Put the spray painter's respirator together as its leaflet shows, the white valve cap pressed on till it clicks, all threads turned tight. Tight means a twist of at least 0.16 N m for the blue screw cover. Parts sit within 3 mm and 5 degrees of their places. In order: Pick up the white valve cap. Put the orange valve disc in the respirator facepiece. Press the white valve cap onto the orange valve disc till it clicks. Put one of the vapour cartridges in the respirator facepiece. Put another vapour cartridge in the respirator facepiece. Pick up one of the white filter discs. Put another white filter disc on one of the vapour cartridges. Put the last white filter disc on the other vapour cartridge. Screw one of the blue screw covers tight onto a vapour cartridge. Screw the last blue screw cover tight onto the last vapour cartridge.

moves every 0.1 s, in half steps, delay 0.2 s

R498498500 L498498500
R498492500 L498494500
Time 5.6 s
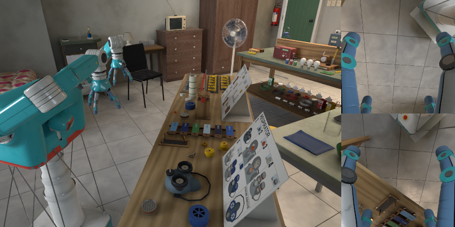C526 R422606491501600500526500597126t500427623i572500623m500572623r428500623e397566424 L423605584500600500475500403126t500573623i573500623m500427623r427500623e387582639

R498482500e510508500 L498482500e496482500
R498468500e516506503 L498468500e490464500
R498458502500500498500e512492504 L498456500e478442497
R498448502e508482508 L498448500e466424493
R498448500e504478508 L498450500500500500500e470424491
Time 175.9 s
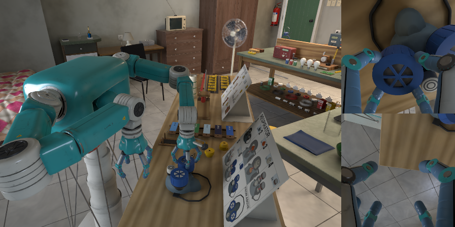C526 R469620397500600500568500426079t500454623i547500623m500546623r454500623e423572341 L513653449500600500506500400064t500539623i539500623m500461623r462500623e507584520

L498506500500588498500
L498506500500606500500
L498506500500610500500
L498506500498612498500
L498506500498612498500
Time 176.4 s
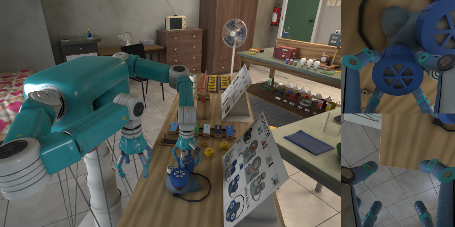C526 R468620397500600500568500426079t500454623i547500623m500546623r454500623e423572341 L513653449501600500453500412064t500539623i539500623m500461623r462500623e506584519

L498508500500612498500
L498510500500612500500
L498514500498610500500
L498516500498606500500
L498516500498588500500
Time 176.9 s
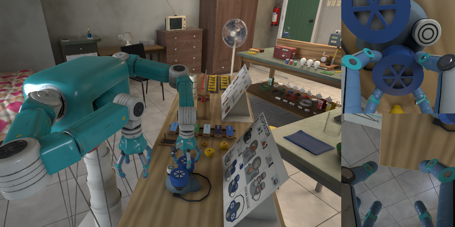C526 R468620397500600500568500426079t500454623i547500623m500546623r454500623e423572341 L513653449501600500400501497064t500539623i539500623m500461623r462500622e506583519

L498516500500568500500
L498516500500554500500
L498516500498548500500
L496516501498544500500
L496514501500538500500t500489498i483500496m500517496r516500497
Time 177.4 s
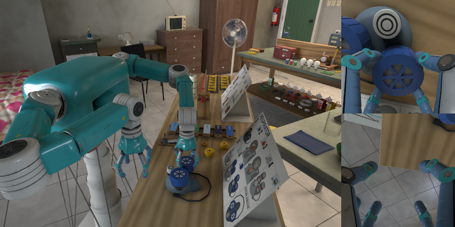C526 R468620397500600500568500426079t500454623i547500623m500546623r454500623e423572341 L514653449501600500425500566064t500539623i539500623m500461623r462500622e506583519

L498514500500524500500
hold
hold
hold
L496506501
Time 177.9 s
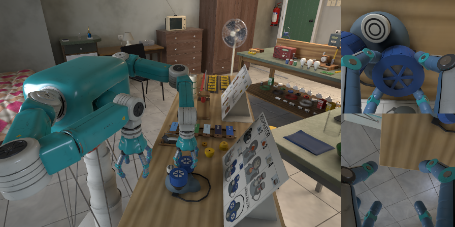C526 R468620397500600500568500426079t500454623i547500623m500546623r454500623e423572341 L514654449501600500443501582064t500539623i539500623m500462622r461500622e506583519

L497498503t500491499i487500498m500513498r513500498
L497498503t500497500i496500500m500504500r505500500
L497500503500504500500t500501500i501500500m500499500r499500500
Lt500502500i502500500m500498500r498500500
Lt500504500i503500500m500498500r497500500
